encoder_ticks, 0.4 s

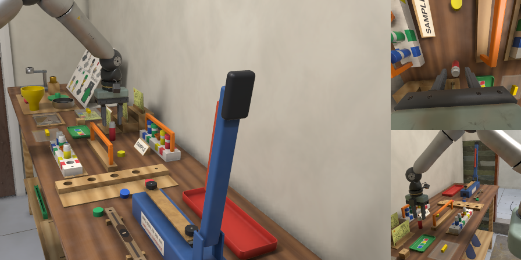R joints -1 44 15 93 -14 45 -67, 593 116 72, 0 0 -100, -100 0 0, 44. Torso joints 482. Base. Camera 191 -1245 537, 45 83 -33, 88 -47 5
2033,2545,2217,3104,1885,2564,1281,44,482,0,0,2048

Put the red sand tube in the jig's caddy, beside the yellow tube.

2028,2572,2211,3106,1877,2535,1287,44,482,0,0,2048
